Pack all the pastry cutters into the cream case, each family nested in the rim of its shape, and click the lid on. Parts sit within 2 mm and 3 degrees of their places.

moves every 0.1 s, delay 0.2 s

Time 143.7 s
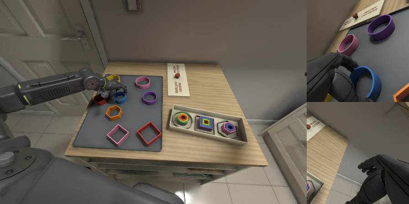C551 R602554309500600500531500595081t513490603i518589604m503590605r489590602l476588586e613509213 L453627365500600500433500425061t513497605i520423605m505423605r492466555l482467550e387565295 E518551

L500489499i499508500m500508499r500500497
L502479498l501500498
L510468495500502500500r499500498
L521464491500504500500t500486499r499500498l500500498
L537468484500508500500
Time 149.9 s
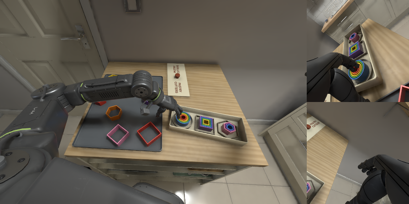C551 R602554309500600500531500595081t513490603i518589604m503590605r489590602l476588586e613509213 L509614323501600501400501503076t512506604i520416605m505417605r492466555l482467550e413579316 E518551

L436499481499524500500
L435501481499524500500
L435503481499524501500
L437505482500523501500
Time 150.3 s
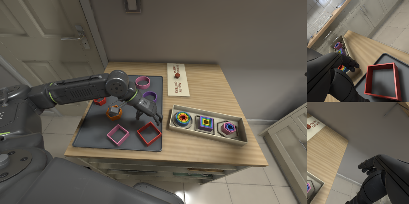C551 R602554309500600500531500595081t513490603i518589604m503590605r489590602l476588586e613509213 L489613317501600501404500529076t512506604i520416605m505417605r492466555l482467550e396572305 E518551

L441507483500522501500
L449510485499519500500
L460512488499515500500
L474512491499510501500
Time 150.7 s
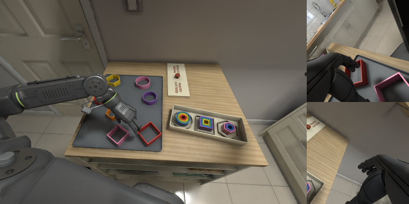C551 R602554309500600500531500595081t513490603i518589604m503590605r489590602l476588586e613509213 L468616312501600501416500554076t512506604i520416605m505417605r492466555l482467550e385563293 E518551

L486508495
hold
hold
L499500499500500500500
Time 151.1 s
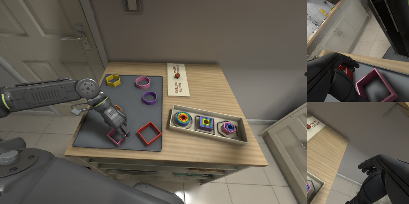C551 R602554309500600500531500595081t513490603i518589604m503590605r489590602l476588586e613509213 L463618310500600500419500559076t512506604i520416605m505417605r492466555l482467550e383561290 E518551

hold
hold
L498503500t500501500i500498500m500498500
L497506501
L496510501500501500500
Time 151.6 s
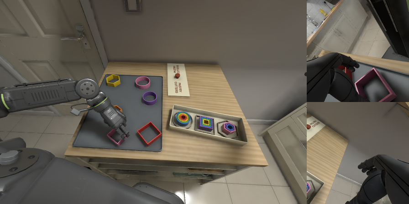C551 R602554309500600500531500595081t513490603i518589604m503590605r489590602l476588586e613509213 L463618310500600500419500559077t512506604i520416605m505417605r492466555l482467550e383561290 E518551

L496512501
L498514500
L499515500
L499514499
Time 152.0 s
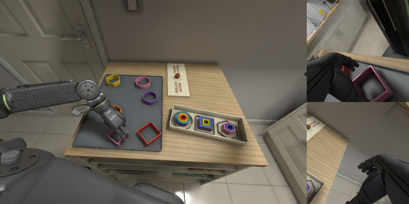C551 R602554309500600500531500595081t513490603i518589604m503590605r489590602l476588586e613509213 L461622311500600500420500560079t512507604i520414605m505415605r492466555l482467550e383562290 E518551

L499511499
hold
hold
hold
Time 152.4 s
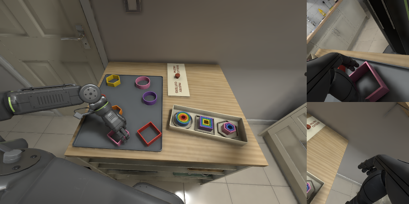C551 R602554309500600500531500595081t513490603i518589604m503590605r489590602l476588586e613509213 L461626311500600500420500560079t512507604i520414605m505415605r492466555l482467550e384563290 E518551

hold
Lt500494500i500506500m500505500
hold
Lt500495500i500505500m500505500
Lt500495500i500505500m500505500
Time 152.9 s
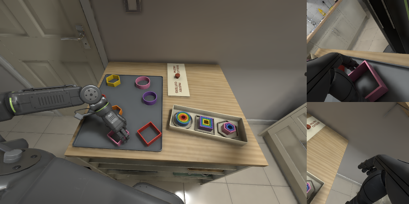C551 R602554309500600500531500595081t513490603i518589604m503590605r489590602l476588586e613509213 L461627311500600500420500560070t512502604i520420605m505419605r492466555l482467550e384563290 E518551

Lt500494500i500505500m500505500
Lt500494500i500505500m500505500
Lt500498500i500501500m500501500
Lt500492501i500503501m500502500r500500499l500500499
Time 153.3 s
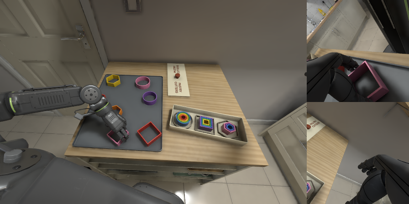C551 R602554309500600500531500595081t513490603i518589604m503590605r489590602l476588586e613509213 L461627311500600500420500560063t512499604i520423605m505423605r492466555l482467550e384563290 E518551

Lt501486501i499505501m500505500r500500497l501500498
Lt501484500i499507500m500507499
L500494499i499508500l501500498
L500485499r500500498l501500498
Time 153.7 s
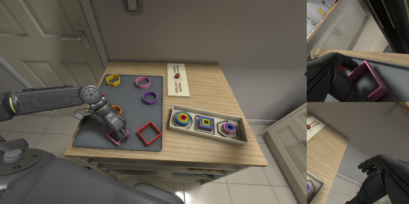C551 R602554309500600500531500595081t513490603i518589604m503590605r489590602l476588586e613509213 L461627311500600500420500560062t513497605i520423606m505423605r492466553l482467548e384563290 E518551

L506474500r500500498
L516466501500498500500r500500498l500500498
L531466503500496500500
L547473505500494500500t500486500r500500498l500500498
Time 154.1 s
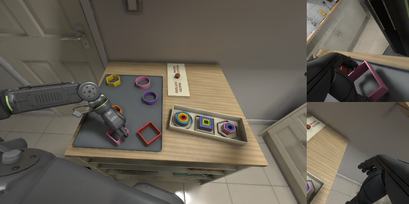C551 R602554309500600500531500595081t513490603i518589604m503590605r489590602l476588586e613509213 L463620311500600500420500559061t513497605i520423605m505423605r492466551l483467546e384562291 E518551

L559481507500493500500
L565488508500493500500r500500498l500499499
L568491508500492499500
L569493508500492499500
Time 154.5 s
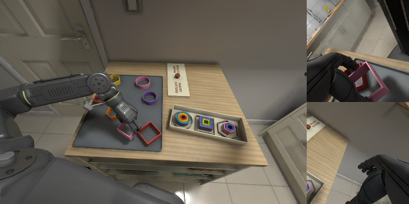C551 R602554309500600500531500595081t513490603i518589604m503590605r489590602l476588586e613509214 L480613314499600500416500554061t512497605i520423605m505423605r492466549l482467544e393570302 E518551

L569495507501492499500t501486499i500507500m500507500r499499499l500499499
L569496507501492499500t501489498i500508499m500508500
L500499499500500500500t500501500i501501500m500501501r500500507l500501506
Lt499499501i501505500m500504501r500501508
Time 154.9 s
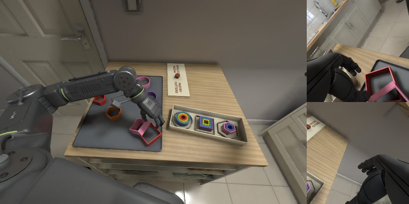C551 R602554309500600500531500595081t513490603i518589604m503590605r489590602l476588586e613509213 L502611316499600500411500546036t513481604i519433605m505432605r491465548l482466543e412579315 E518551

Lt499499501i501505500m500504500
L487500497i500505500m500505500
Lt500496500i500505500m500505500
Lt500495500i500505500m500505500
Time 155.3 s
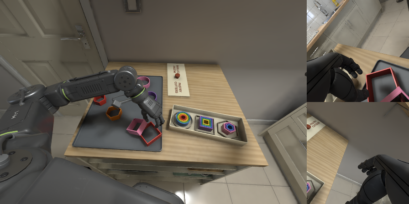C551 R601554309500600500531500595081t513490603i518589604m503590605r489590602l476588586e613509213 L496611315500600500412500548030t512480605i520438605m505437605r492466555l482467550e407578313 E518551

Li500505500m500505500
Lt500507500i500496500m500497500
Lt500514500i500489500m500490500
Lt500518500i500484500m500485500
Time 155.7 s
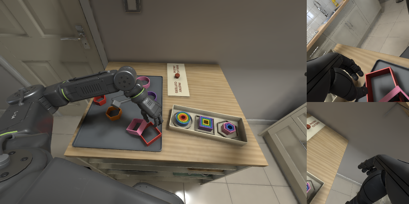C551 R602554309500600500531500595081t513490603i518589604m503590605r489590602l476588586e613509213 L497611316499600499412500548023t512477605i520442605m505441605r492466556l482467550e406578313 E518551

Lt500518500i500483500m500483500
Lt500518500i499485500m500483500
Li500490500
Li500494499
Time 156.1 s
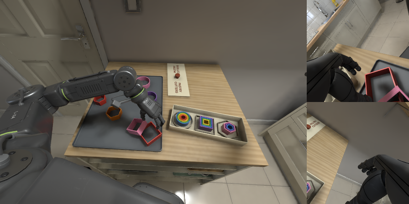C551 R602554309500600500531500595081t513490603i518589604m503590605r489590602l476588586e613509213 L497611316499600499412500548067t512500605i520421606m505421606r492466556l482467550e407578313 E518551

Li500498500
Li500499500
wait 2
L498499500500500499500
L493498501498500496500
L486497503496499492500
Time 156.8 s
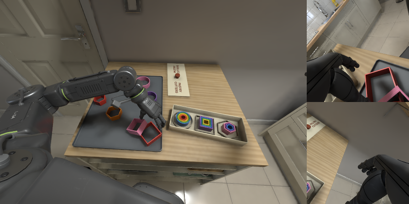C551 R602554309500600500531500595081t513490603i518589604m503590605r489590602l476588586e613509213 L497611316499600499412500548078t512506605i520416605m505415606r492466556l482467550e407578313 E518551

L478498505494498488500
L472500507492498484500
L467504509491498481500
L465507510490498480500
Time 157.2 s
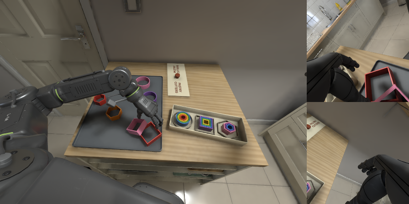C551 R602554309500600500531500595081t513490603i518589604m503590605r489590602l476588586e613509213 L491610317511599493412513546078t512506605i520416605m505415606r492466556l482467550e399576306 E518551

L465511510490498480500
L469513509491498482500
L475515507493498485500
L482515505495498490500
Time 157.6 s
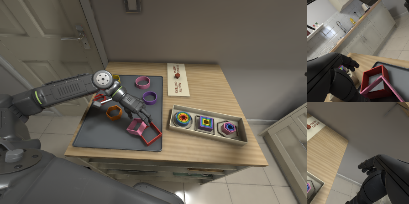C551 R602554309500600500531500595081t513490603i518589604m503590605r489590602l476588586e613509213 L482613320531594484416535542078t512506605i520416605m505415606r492466556l482467550e390573296 E518551

L490511502498499494500
hold
L499501500
hold
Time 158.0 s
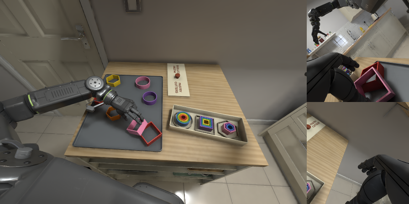C551 R602554309500600500531500595081t513490603i518589604m503590605r489590602l476588586e613509213 L477617321542588480421547539078t512506605i520416605m505415606r492466556l482467550e388574294 E518551

hold
L501504498499500500500
L503509497
L506514496
L507516496
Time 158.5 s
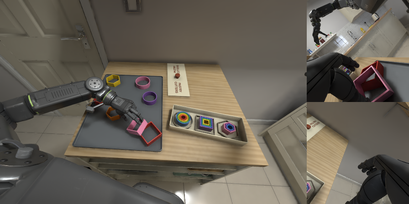C551 R602554309500600500531500595081t513490603i518589604m503590605r489590602l476588586e613509213 L477618321543588479421547538078t512506605i520416605m505415606r492466556l482467550e388574294 E518551

L507514496
L505511497
L503506497
hold
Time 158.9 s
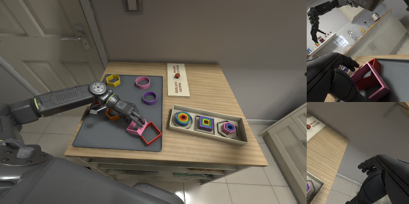C551 R602554309500600500531500595081t513490603i518589604m503590605r489590602l476588586e613509213 L479623320543588479421548538078t512506605i520416605m505415606r492466556l482467550e390578294 E518551

hold
L500500499
hold
hold
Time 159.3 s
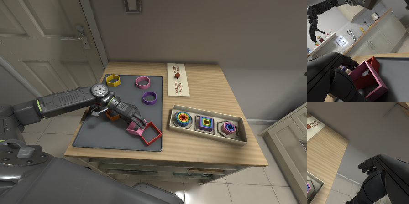C551 R602554309500600500531500595081t513490603i518589604m503590605r489590602l476588586e613509213 L480624320542588479421547538078t512506605i520416606m505415606r492466556l482467550e390578294 E518551

Lt500496500i500505500m500504500
hold
Lt500496500i500504500m500504500
Lt500496500i500504500m500504500
Li500504500m500505500
Lt500496500i500504500m500505500
Lt500501500i500499500m500505500
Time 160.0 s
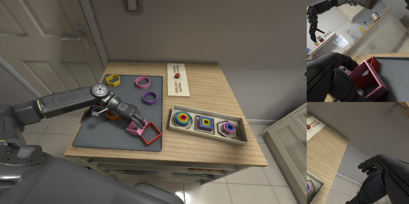C551 R602554309500600500531500595081t513490603i518589604m503590605r489590602l476588586e613509213 L480624320543588479421547538066t513500605i520422606m505421605r492466556l482467550e390578294 E518551

Lt500499500i500499500m501500500
Lt500494500i500503500m500502499r500500499
Lt500488500i500506500m500505499r500500497l500500498
Lt500486500i499507500m500507499l501500498
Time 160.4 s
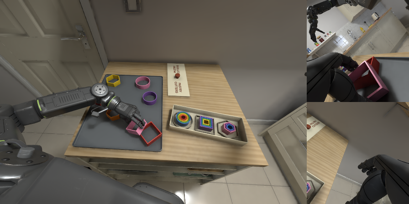C551 R602554309500600500531500595081t513490603i518589604m503590605r489590602l476588586e613509213 L480624320543588479421547538063t513499605i520424605m505423605r492466555l482467550e390578294 E518551

hold
L500493499t501485500i499508500m500508500r500500498l501499498
L500483499i500508500r500500498
L506472500501499501500r500500498l500500498
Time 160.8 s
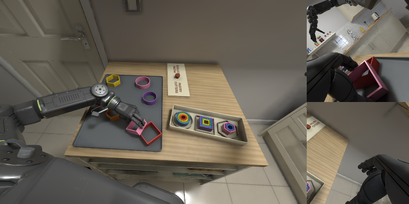C551 R602554309500600500531500595081t513490603i518589604m503590605r489590602l476588586e613509213 L480624320543588479421547538062t512498604i520424605m505424605r492466553l482467547e390578294 E518551

L517465500501499503500
L534466500502498505500r500500498l500500498
L551473501504497508500
L564482501505495510500
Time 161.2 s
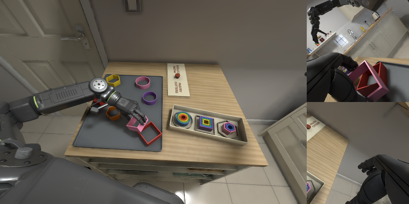C551 R602554309500600500531500595081t513490603i518589604m503590605r489590602l476588586e613509213 L486613321539590481418544538061t513498604i520425605m505424605r492467550l482466545e391576297 E518551

L571489502505494511500r500499498l500499499
L574493501505494511500
L574496501506494511500
L574498501506494511500
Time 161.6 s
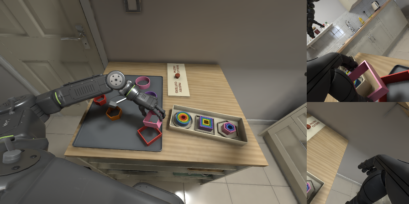C551 R602554309500600500531500595081t513490603i518589604m503590605r489590602l476588586e613509213 L506610322529595486412532535061t513498604i520425605m505424605r492466548l482466544e406583309 E518551

L574500502506494512500
L574502502505494512500
L574504502505494512500
L572506501505495511500
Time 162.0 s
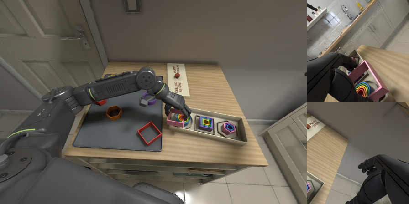C551 R602554309500600500531500595081t513490603i518589604m503590605r489590602l476588586e613509213 L529610323517598493407518531061t513498604i520425605m505424605r492466548l482465544e429584322 E518551

L568508501505495511500
L558510500504496509500
L544512500503496507500
L528511500502497504500
